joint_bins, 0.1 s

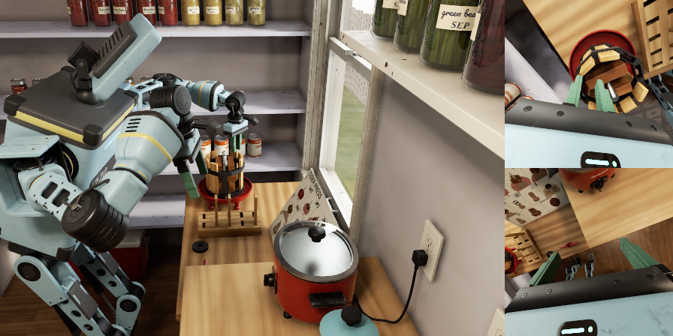R joints 116 47 -58 115 -86 115 -113, 442 -234 491, 26 0 -97, 0 -100 0, 110. L joints 104 78 -89 92 -91 83 -17, 448 524 233, 0 -1 -100, -52 -86 0, 25. Torso joints 453. Base. Camera 638 -1146 1004, -6 89 -46, 100 8 1

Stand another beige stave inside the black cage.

128 128 128 128 128 128 128 255 127 120 130 131 127 129 126 65 128 128 128 128
